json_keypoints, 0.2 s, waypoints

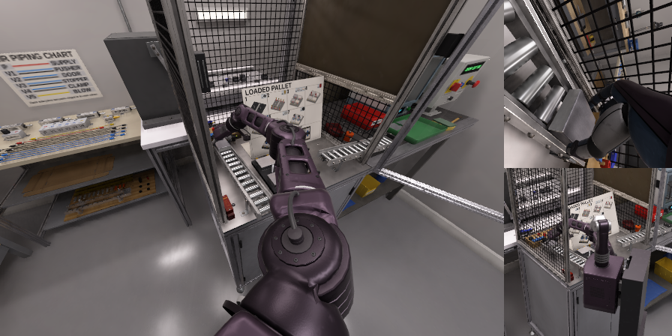R 536 -569 65, 35 -35 -87, 68 74 -2, 36, tips 13 7 105, 15 73 106, 5 37 55, -8 33 50, -18 33 45. Base. Head -60 43. Camera 92 -76 514, 36 -63 -68, -87 -50 0
{"arm": {"points": [493.8, -527.3, 169.6, 517.2, -589.2, 65.7, 555.0, -548.2, 64.7], "thumb": [13.3, 6.5, 104.8], "index": [14.8, 73.3, 105.6], "middle": [5.1, 36.5, 54.6], "ring": [-8.0, 33.4, 49.8], "little": [-17.6, 33.1, 44.6]}, "base": [0.0, 0.0, 0.000], "head": [-1.050, 0.751]}

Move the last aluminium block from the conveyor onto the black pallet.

{"arm": {"points": [481.5, -519.3, 193.1, 510.1, -575.9, 89.2, 537.9, -545.6, 88.5], "thumb": [15.5, 39.8, 97.6], "index": [15.9, 39.9, 98.2], "middle": [5.1, 37.5, 53.0], "ring": [-8.1, 33.5, 48.4], "little": [-17.6, 34.0, 43.2]}, "base": [0.1, -0.1, 0.000]}
